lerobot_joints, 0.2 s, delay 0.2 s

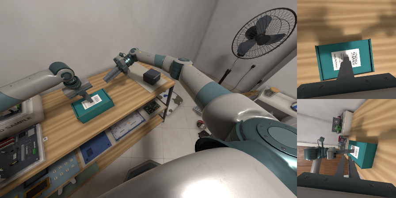R joints 75 22 -79 56 -34 74 3, 702 16 188, -27 90 -34, 10 -33 -94, 12. L joints 81 35 -85 98 75 -84 82, 661 155 89, 16 -5 -99, 30 -95 10, 0. Torso joints 687. Base. Head -24 50. Camera 126 -31 608, 58 -26 -77, -40 -92 0
{"right_j1.pos": 75.4, "right_j2.pos": 22.1, "right_j3.pos": -78.8, "right_j4.pos": 55.7, "right_j5.pos": -34.3, "right_j6.pos": 73.8, "right_j7.pos": 2.5, "right_grip.pos": 10, "left_j1.pos": 80.8, "left_j2.pos": 34.6, "left_j3.pos": -85.0, "left_j4.pos": 98.5, "left_j5.pos": 75.4, "left_j6.pos": -84.0, "left_j7.pos": 81.5, "left_grip.pos": 0, "t1.pos": 687.4, "forward.pos": 0.0, "left.pos": 0.0, "turn_left.pos": 0.0, "pan.pos": -23.8, "tilt.pos": 50.2}

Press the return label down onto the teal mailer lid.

{"right_j1.pos": 75.5, "right_j2.pos": 22.2, "right_j3.pos": -78.8, "right_j4.pos": 55.9, "right_j5.pos": -34.3, "right_j6.pos": 73.7, "right_j7.pos": 2.6, "right_grip.pos": 10, "left_j1.pos": 82.7, "left_j2.pos": 32.2, "left_j3.pos": -85.4, "left_j4.pos": 97.1, "left_j5.pos": 76.8, "left_j6.pos": -84.7, "left_j7.pos": 82.5, "left_grip.pos": 0, "t1.pos": 686.5, "forward.pos": 0.0, "left.pos": 0.1, "turn_left.pos": 0.0, "pan.pos": -23.8, "tilt.pos": 50.2}
